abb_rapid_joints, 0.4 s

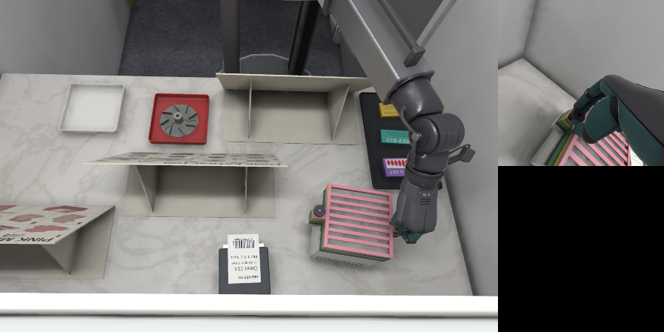R joints -15 92 254 -12 -56 20, 870 203 187, 0 -1 -100, 100 -3 0, 19, tips 15 31 122, 24 64 123, 6 66 122, -7 29 64, -17 31 56. Torso joints 704. Base. Camera 1035 -163 902, -40 4 -92, 4 100 3
MoveAbsJ [-15.1,91.8,253.8,-12.3,-56.4,20.1], vmax, fine, tool0;
g_MoveTo 19.2;
Set_thumb [14.8,30.9,121.9];
Set_index [23.6,64.1,122.7];
Set_middle [5.6,66.1,122.2];
Set_ring [-7.5,29.1,63.7];
Set_little [-17.1,31.1,56.4];
Set_torso [703.6];
Set_base [0.0,0.0,0.0];

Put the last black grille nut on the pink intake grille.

g_MoveTo 25.5;
Set_thumb [14.1,26.6,122.1];
Set_index [23.8,68.4,122.7];
Set_middle [5.6,70.4,122.4];
Set_ring [-7.4,29.9,63.8];
Set_little [-16.9,31.0,56.2];
